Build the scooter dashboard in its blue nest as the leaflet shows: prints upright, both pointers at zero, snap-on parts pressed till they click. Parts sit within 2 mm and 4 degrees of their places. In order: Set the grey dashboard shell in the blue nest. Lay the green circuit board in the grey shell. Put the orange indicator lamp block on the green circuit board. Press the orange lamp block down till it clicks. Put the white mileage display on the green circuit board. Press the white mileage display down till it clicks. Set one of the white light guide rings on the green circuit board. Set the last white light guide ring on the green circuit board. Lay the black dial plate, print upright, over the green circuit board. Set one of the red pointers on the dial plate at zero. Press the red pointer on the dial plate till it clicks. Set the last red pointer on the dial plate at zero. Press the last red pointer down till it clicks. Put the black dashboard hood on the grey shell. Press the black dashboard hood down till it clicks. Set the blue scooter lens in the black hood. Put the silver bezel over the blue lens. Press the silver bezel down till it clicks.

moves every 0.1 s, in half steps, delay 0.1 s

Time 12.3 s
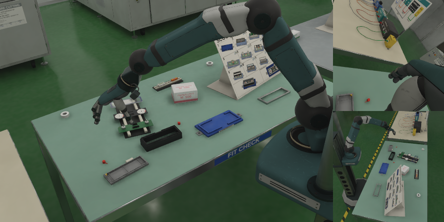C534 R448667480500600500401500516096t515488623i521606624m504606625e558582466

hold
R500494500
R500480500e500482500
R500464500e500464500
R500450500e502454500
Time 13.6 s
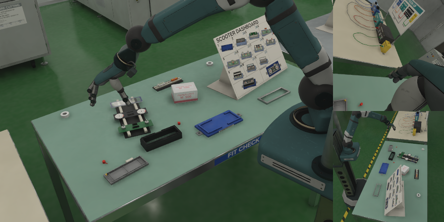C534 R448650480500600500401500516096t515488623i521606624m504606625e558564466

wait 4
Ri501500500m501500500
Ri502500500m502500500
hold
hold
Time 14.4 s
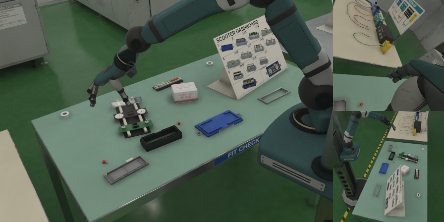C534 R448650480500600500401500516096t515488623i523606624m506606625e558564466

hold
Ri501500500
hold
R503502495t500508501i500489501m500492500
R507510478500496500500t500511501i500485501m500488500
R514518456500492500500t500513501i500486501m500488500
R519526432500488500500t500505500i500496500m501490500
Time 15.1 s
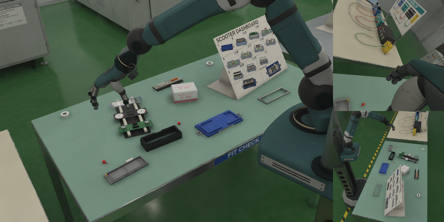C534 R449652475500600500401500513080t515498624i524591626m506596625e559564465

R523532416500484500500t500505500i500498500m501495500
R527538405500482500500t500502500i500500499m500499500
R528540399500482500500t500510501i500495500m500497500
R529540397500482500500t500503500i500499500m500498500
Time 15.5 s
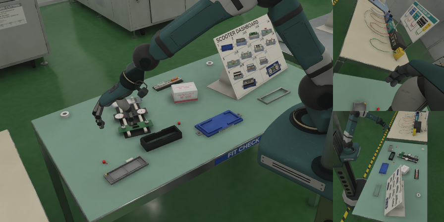C534 R454659457500600500400500501071t515504625i524589625m506591625e560563460

R529540397500480500500t500510500i500496500m500494499
R529540395500480500500t500497499i500502500m499500500
R531540394500480500500m500501500
R531540394500480498500t500495500
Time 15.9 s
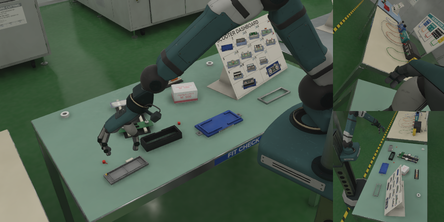C534 R460668436500600500401500486067t515507624i524588625m506588625e560563454

R531540394500480500500
R529540395498480500500
R531540396498480500500
R531540396500480500500
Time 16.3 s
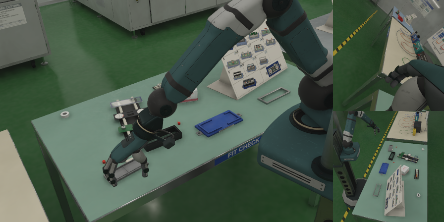C534 R466676416500600500404500472070t515504625i524589625m507589625e557566446

R531540394500478500500
R531540394500478500500
R531540396498480500500
R531538396498480500500
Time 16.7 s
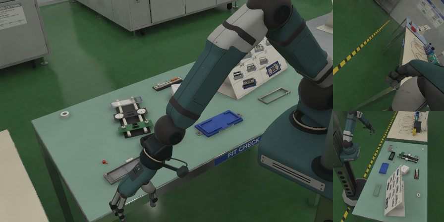C534 R472685395500600500410500457070t515504625i524589625m507589625e554570437

R533540396500480500500
R531540396500480500500
R531540396498482500500
R531540398498482500500
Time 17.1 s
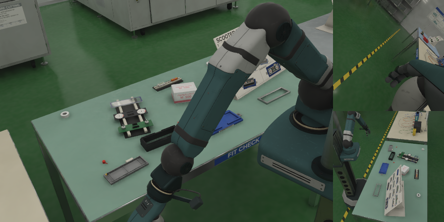C534 R478693374500600500417500445070t515504625i524589625m507589625e552577426

R532538400500482500500
R527534407500484500500
R526530418498488500500
R523526433498490500500
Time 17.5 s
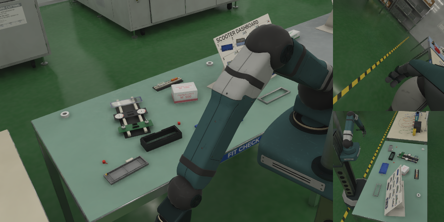C534 R484700355500600500424500436070t515504625i524589625m507589625e551585416

R520522444498490500500
R514516456500492500500
R511512467
R506506482498498500500
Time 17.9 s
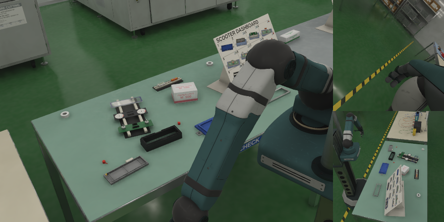C534 R487704345501600501427501432070t515504625i524589625m507589625e551590411

hold
hold
R500498500500500500500
B504500496
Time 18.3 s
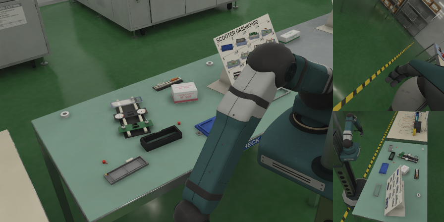C534 R487705345500600500427500431070t515504625i524589625m507589625e551590410

B515500486
B529499472
R496500507 B542498459
B552498449
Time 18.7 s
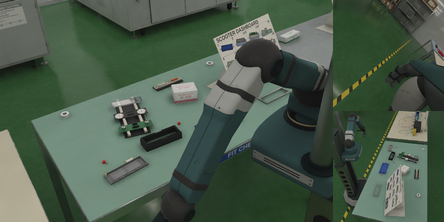C534 R472705362500600500422500437070t515504625i524589625m507589625e541590423

R500500502 B559497444
B563496438
B565496436
R500498502 B563496440
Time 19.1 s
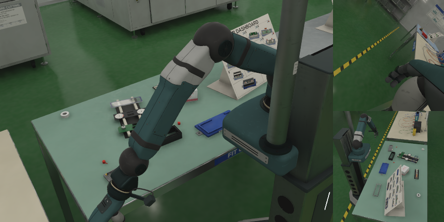C534 R442705407500600500413500451070t515504625i524589625m507589625e520590455

B558497445
B550498453
B540498463
R501500498 B527499474
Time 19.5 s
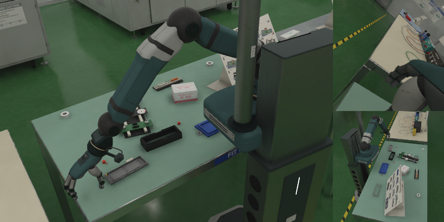C534 R425705444500600500407500463070t515504625i524589625m507589625e510590478

B513499488
R503500493 B501500495
B491500492
B484500484
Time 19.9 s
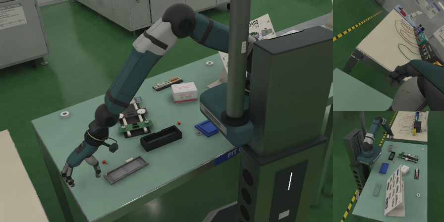C534 R421705453500600500406500467070t515504625i524589625m507589625e506590487

R500498502 B478500475
R500498502 B472501467
B465501460
R500500502 B459501456
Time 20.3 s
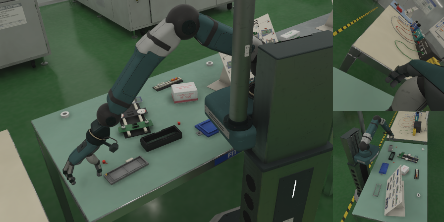C534 R422705456500600500404500473070t515504625i524589625m507589625e509590485

B453502451
B448503444
B444503439
B439504436
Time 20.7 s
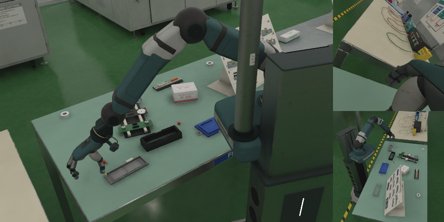C534 R424705462500600500400500490070t515504625i524589625m507589625e515590474

R500500500 B435504432
B431505428
B429505425
R500500502 B426505423
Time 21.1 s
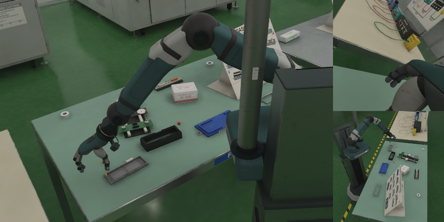C534 R428705467500600500400500508070t515504625i524589625m507589625e519590465

B425506423
B424506421
B423506421
B424506422
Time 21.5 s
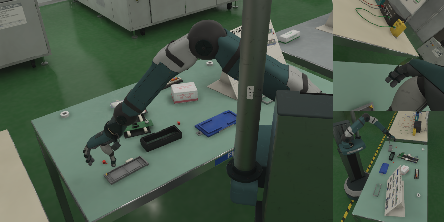C534 R434705472500600500405500531070t515504625i524589625m507589625e522590450

B425506422
B427506425
B429505428
B431505431
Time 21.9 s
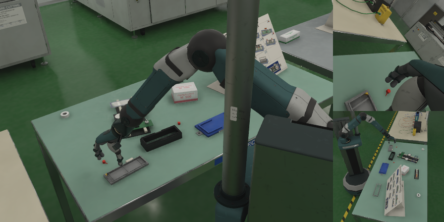C534 R441705476500600500416500554070t515504625i524589625m507589625e520590430

B434505433
B439504436
B443504442
R500500500 B448503447
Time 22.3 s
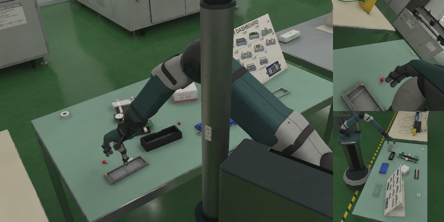C534 R447705478500600500427500569070t515504625i524589625m507589625e516590418

B453503453
B459502458
B465502464
R500500500 B472502471
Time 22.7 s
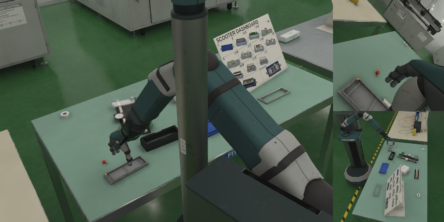C534 R451705478500600500437500578070t515504625i524589625m507589625e512590410

B478501478
B485501487
R498500500 B491501493
hold
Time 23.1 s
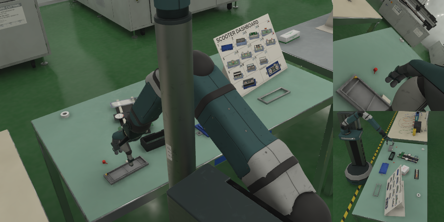C534 R451705478500600500440500580070t515504625i524589625m507589625e509590406

hold
hold
hold
hold
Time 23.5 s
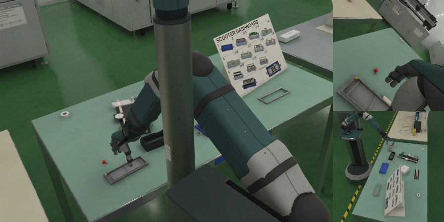C534 R451705478500600500440500580070t515504625i524589625m507589625e509590406

hold
hold
hold
hold
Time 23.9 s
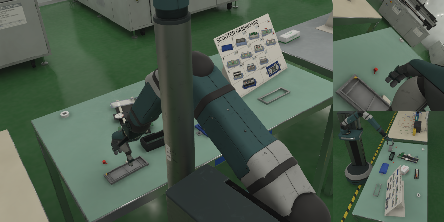C534 R452705478500600500441500580070t515504625i524589625m507589625e509590407

R499512504 B500500500
R499524506
R499530506
R499524506
R499512504
